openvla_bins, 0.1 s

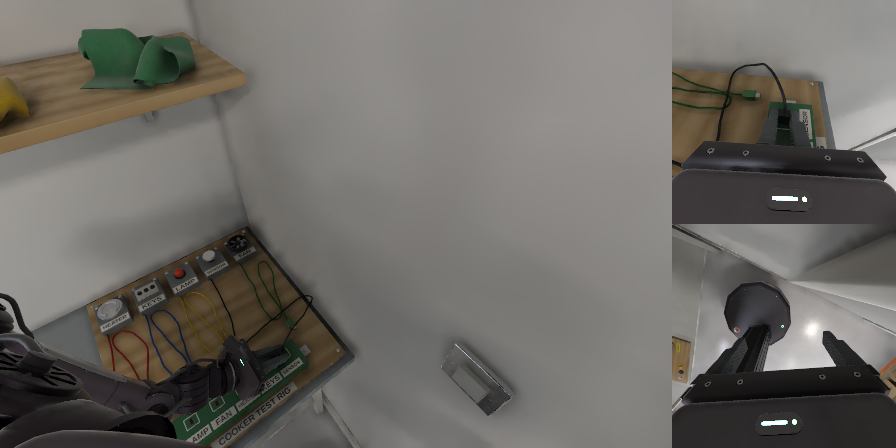R 246 526 452, 0 70 71, 92 28 -27, 110. L -131 302 755, 67 -1 74, 62 56 -55, 17. Base. Head 23 46. Camera 796, 0 -70 -71

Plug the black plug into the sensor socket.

128 128 128 128 128 128 255 128 128 128 128 128 128 78 128 128 128 128 128
